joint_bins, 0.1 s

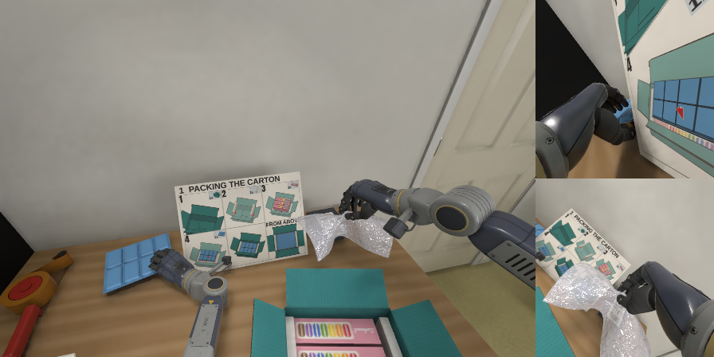R joints 89 83 -81 112 85 -39 3, 505 -301 298, 38 15 -91, 86 31 41, 0, tips 17 40 124, 22 56 127, 3 53 126, -12 47 122, -28 49 110. L joints -43 34 45 47 -118 -57 105, 643 207 41, 49 54 -68, -47 -50 -73, 44, tips 15 -17 124, 21 -76 125, 4 -76 125, -12 -77 122, -28 -79 109. Torso joints 603. Base. Head -11 33. Camera 121 -20 684, 82 -16 -55, -20 -98 0

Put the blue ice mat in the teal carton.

128 128 128 128 128 128 128 0 128 128 128 128 128 128 128 128 128 128 128 128 128 128 128 134 131 126 123 125 130 130 117 128 128 128 128 128 128 128 128 128 128 128 128 128 128 128 128 128 128 128 128 128
